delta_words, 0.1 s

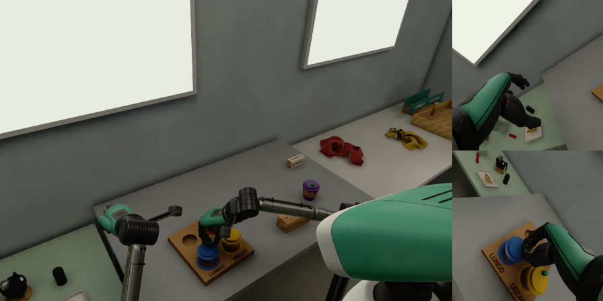R -25 757 657, 0 100 0, -90 0 44, 5, tips 14 37 125, 23 56 125, 6 58 125, -10 44 56, -22 42 51. L -258 641 589, -22 94 26, 59 34 -73, 80, tips 15 1 124, 24 -94 125, 7 -94 125, -10 -40 66, -22 -39 59. Base. Camera 852, 1 54 84, 100 -3 0

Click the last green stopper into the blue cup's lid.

R up 1 tipaway 0 open 2t500500500i500501500m500501500r500500500l500500500 L right 0 open 1t500500500i500500500m500500500r500500500l501500500 B500500500
